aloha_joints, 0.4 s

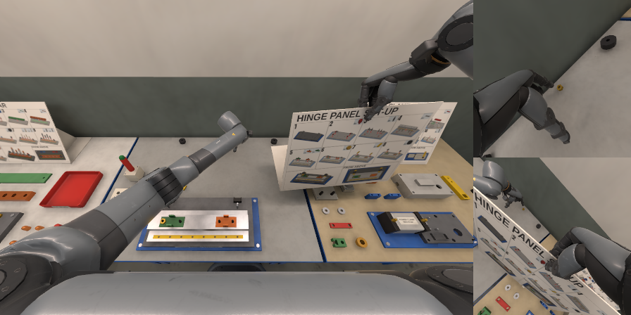R joints 24 88 0 116 94 -91 23, 492 -362 393, -28 -2 -96, 94 22 -28, 0, tips 17 38 123, 24 52 125, 6 50 122, -13 47 121. L joints 51 7 -46 52 21 -57 39, 706 -2 55, -7 2 -100, -98 17 7, 69, tips 17 13 122, 29 -102 125, 6 -43 74, -13 -40 67. Torso joints 767. Base. Head 0 52. Camera 125 -1 665, 61 0 -79, 0 -100 0
[0.883, 0.119, -0.797, 0.905, 0.368, -1.000, 0.674, 0.72, 0.017, 0.013, 0.122, 0.029, -0.102, 0.125, 0.006, -0.043, 0.074, -0.013, -0.040, 0.067, 0.424, 1.539, 0.008, 2.028, 1.648, -1.591, 0.396, 0.00, 0.017, 0.038, 0.123, 0.024, 0.052, 0.125, 0.006, 0.050, 0.122, -0.013, 0.047, 0.121, 0.767, 0.000, 0.000, 0.000, 0.000, 0.909]

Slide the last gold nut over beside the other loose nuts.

[0.883, 0.112, -0.801, 0.889, 0.364, -0.985, 0.678, 0.72, 0.017, 0.012, 0.122, 0.029, -0.105, 0.124, 0.006, -0.043, 0.075, -0.013, -0.040, 0.066, 0.427, 1.539, 0.009, 2.028, 1.650, -1.595, 0.397, 0.00, 0.022, 0.068, 0.108, 0.022, 0.032, 0.116, 0.006, 0.046, 0.120, -0.013, 0.043, 0.119, 0.767, 0.000, 0.000, 0.000, 0.000, 0.908]
